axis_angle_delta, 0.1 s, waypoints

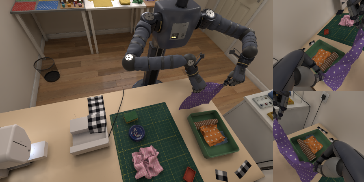R 517 -30 1032, -8 19 -98, 92 39 0, 0, tips 14 40 126, 17 51 125, 6 45 63, -10 43 56, -22 42 51. L 523 188 1034, -8 -18 -98, -89 45 -1, 0, tips 13 -42 125, 16 -53 126, 6 -45 62, -10 -43 56, -22 -42 51. Base. Camera 874 -573 1677, -54 23 -81, 28 96 8

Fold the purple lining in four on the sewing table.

right position: 0.0 0.0 -0.7; thumb: 0.5 2.9 -1.2; index: 0.5 -2.5 -1.2; middle: 0.0 0.0 0.1; ring: 0.0 0.0 0.0; little: 0.0 0.0 0.0
left position: 0.0 0.0 -0.7; gripper: 0.0; thumb: 0.5 -2.4 -1.1; index: 0.5 2.5 -1.2; middle: 0.0 0.1 0.1; ring: 0.0 0.0 0.0; little: 0.1 0.2 0.1
base: 0.0 0.0 0.0
